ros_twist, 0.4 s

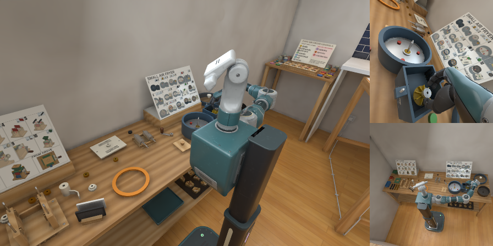R 465 -569 133, 2 0 -100, 69 72 1, 31, tips 15 24 124, 24 70 125, 6 70 125, -10 40 66, -21 39 60. Base. Camera -228 512 815, 57 -61 -55, -71 -70 5

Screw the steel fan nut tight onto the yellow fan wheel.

twist: {linear: {x: 0.002, y: 0.000, z: -0.042}, angular: {x: 0.00, y: 0.01, z: 0.24}}
gripper: {position: 0.031}
thumb: {thumb_x: 0.000, thumb_y: 0.000, thumb_z: 0.000}
index: {index_x: 0.000, index_y: 0.000, index_z: 0.000}
middle: {middle_x: 0.000, middle_y: 0.000, middle_z: 0.000}
ring: {ring_x: 0.000, ring_y: 0.000, ring_z: 0.000}
little: {little_x: 0.000, little_y: 0.000, little_z: 0.000}
cmd_vel: {linear: {x: 0.000, y: 0.000}, angular: {z: 0.000}}
